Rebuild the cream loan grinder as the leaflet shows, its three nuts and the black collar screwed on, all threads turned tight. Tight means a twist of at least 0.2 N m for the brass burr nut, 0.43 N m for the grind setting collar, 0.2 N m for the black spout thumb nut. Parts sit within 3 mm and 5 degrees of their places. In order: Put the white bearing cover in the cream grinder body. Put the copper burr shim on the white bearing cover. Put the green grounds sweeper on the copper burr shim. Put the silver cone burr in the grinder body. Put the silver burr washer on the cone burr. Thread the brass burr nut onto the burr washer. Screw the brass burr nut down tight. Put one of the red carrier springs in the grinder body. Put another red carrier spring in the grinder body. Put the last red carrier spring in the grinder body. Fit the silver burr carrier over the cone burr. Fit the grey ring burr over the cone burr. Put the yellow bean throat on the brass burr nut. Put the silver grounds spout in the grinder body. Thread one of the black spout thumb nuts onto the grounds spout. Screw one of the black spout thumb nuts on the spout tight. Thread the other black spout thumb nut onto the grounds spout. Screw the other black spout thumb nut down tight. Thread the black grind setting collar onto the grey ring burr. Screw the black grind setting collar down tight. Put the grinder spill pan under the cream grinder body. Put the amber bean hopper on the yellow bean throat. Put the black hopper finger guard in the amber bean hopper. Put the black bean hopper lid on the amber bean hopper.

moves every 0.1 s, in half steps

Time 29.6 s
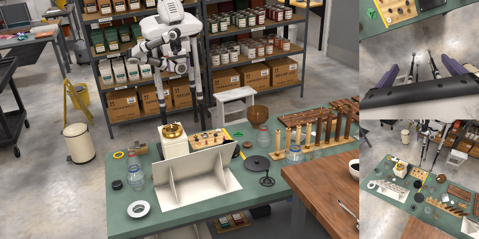C530 R479679735500600499402500482110e403658770

hold
R500494500
R500480500e500482500
R500464500e500464500
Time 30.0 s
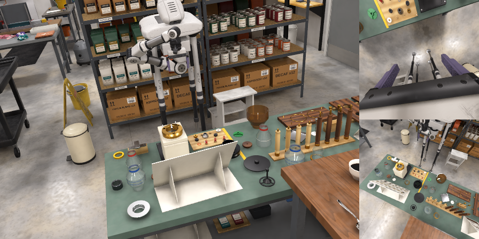C530 R479676735500600499402500482110e404657770

R500452500e500454500
R500450500e502454499
R500454500e502456499
R500458500e500458500
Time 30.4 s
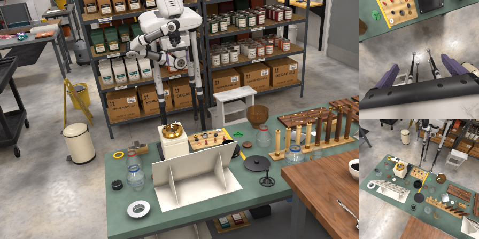C530 R479666735500600499402500482110e404647770

R500468500e498462501
R500484500e496476501
hold
hold
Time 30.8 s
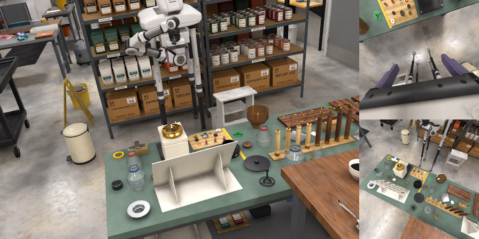C530 R479663735500600499402500482110e403642770

hold
hold
R507512496500500500460
R517530488500500500460
